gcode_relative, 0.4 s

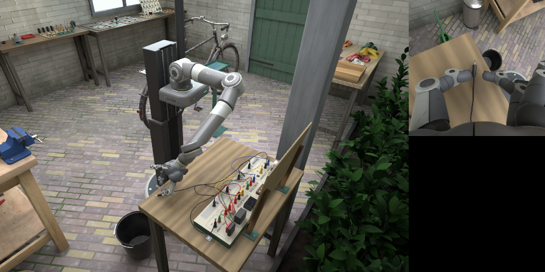R 308 -524 56, -43 -36 -83, -79 60 15, 22, tips 0 -23 158, 30 125 157, 0 21 160, -30 125 157. Base. Camera 973 -1177 1039, -43 68 -59, 84 54 1

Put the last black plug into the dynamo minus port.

G91 G1 X-3.3 Y-5.1 Z-11.8 A-0.3 B0.1 C-0.4 S21.8
